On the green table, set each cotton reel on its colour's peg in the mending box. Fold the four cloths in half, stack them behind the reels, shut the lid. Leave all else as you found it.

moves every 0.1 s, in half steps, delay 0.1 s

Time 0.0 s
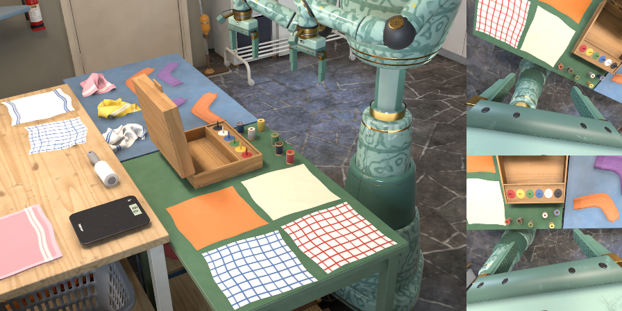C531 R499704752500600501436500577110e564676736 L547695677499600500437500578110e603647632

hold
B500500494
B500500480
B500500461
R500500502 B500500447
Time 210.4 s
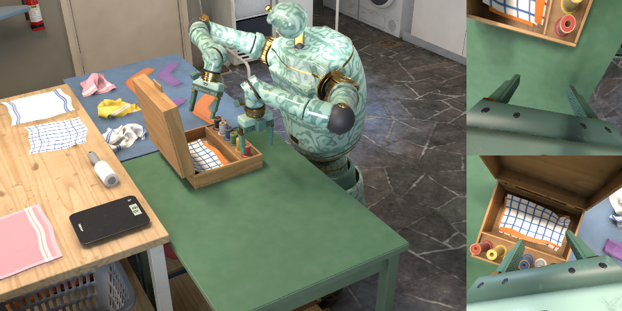C531 R457754731469591473419490558083e456699815 L508758673499600500589501546093e573716640

R508492493486530505500 L556498469
R508494493486530505504 L554498469500500498506
R510492495484532505500 L556498467
R510492495486532507503 L554498469500500498505
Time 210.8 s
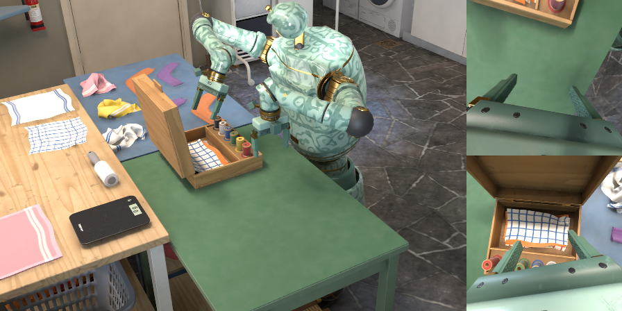C531 R458753729460588472433493574091e458695813 L518758667499600500589500545104e583718639

R508492495488528505500 L550498473
R506494496488524503500 L544498477
R504496498492518503500 L531498484
R504496500496510502500 L519498491
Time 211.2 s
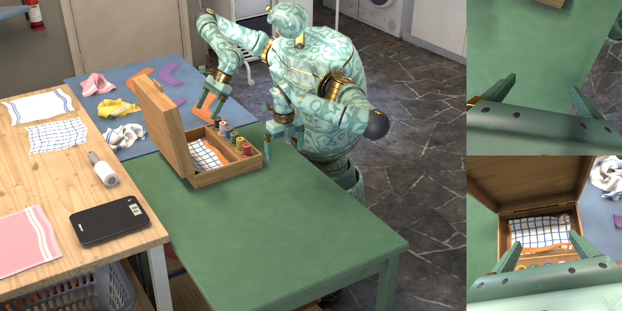C531 R460751728451583473450499587094e462690809 L528758661500600500589500545109e595721639

R502498500498504502500
R500498500498502500500
L502500500
R502498500
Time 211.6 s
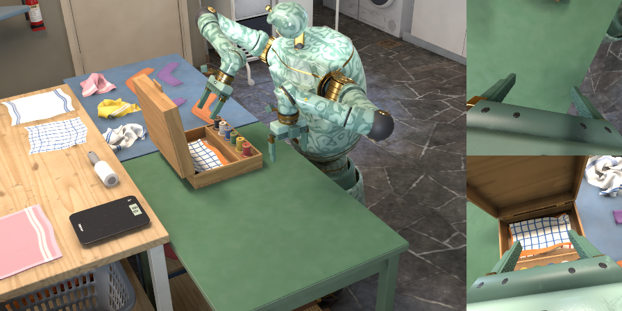C531 R460751728449582474455500589094e463688808 L530757660500600500589500545109e597722640

L502498500
R502492502 L500492502500500502500
R502480502e510480503 L502480502e502488502
R504468502500500502500e516464503 L504468502e502476504
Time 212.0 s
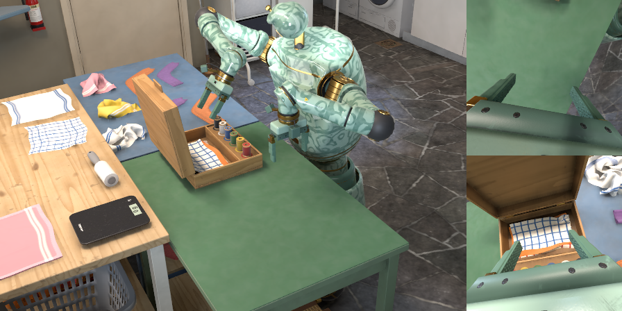C531 R460751728449582474455500589094e463688808 L531757660500600500589500545109e598722640

R504458502e520454503 L504460502498500500500e502464504
R504450502e520452507 L502452502e500460504
R500448500e520452507 L500448502e500458506
R500452500e518454507 L500450500e502458506
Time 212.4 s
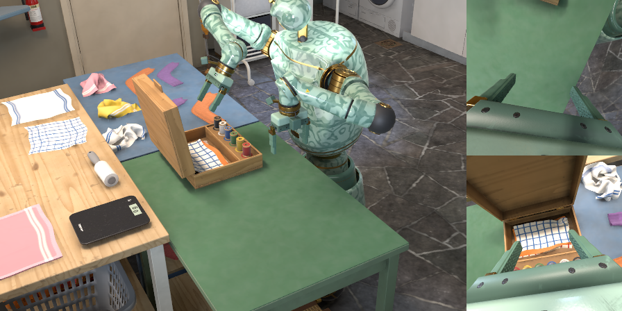C531 R461741728448581474455500589094e468676810 L531747660499600500589501545109e598713641

R502454502e516456507 L502454500e504458506
R502456502e514458505 L502458502e504458506
R500456502e514458505 L500458500e504456506
R500456500e514458505 L500456500e504456506
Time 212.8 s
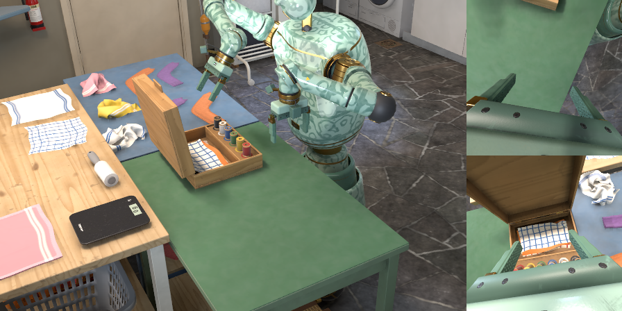C531 R461731728448582474455500589094e471667811 L531738660500600500589500545109e598704642

R500460500e512462503 L500458500e504458506
R500460500e510462503 L500460502e504460506
R500454500e512458505 L500456502e504456506
R500456500e512460503 L502456500e504456506
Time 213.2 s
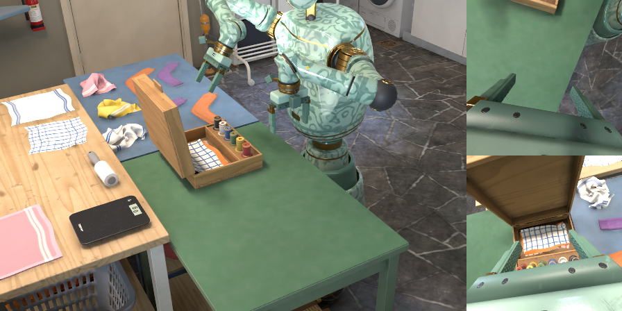C531 R461724728448582474455500589094e473661811 L531730660500600500589500545109e598697643

R502458502e510462503 L500458500e504458506
R500456502e510460505 L500456500e502456506
R500456500e510460503 L500456500e504456506
R500460500e510462501 L502458502e504458504
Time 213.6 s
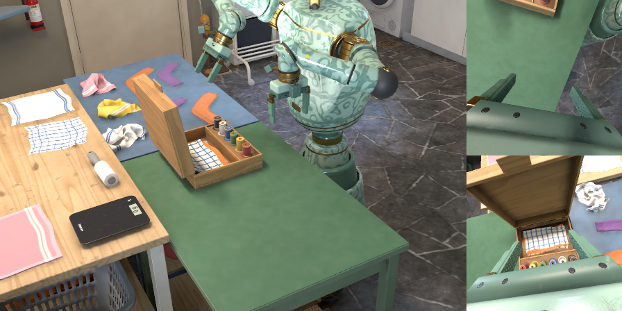C531 R461713728448582474455500589094e476650812 L531720660500600500589501545109e599686644

R500462500e508464503 L500462500e502460504
R500460500e508464503 L498462500e502460504
R500462500e506466502 L498462500e502460504
R500466500e506466500 L500466500e502462504
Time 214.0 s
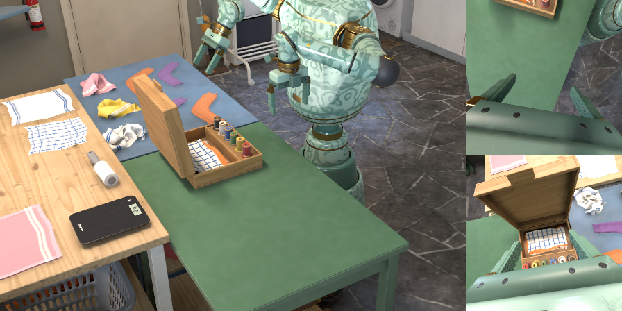C531 R461705728448582474455500589094e478643812 L531712660500600500589501545109e599677645

R500476500e502472498 L502474500e504468504
R500486500e500484500 L500484500e502480502
hold
hold
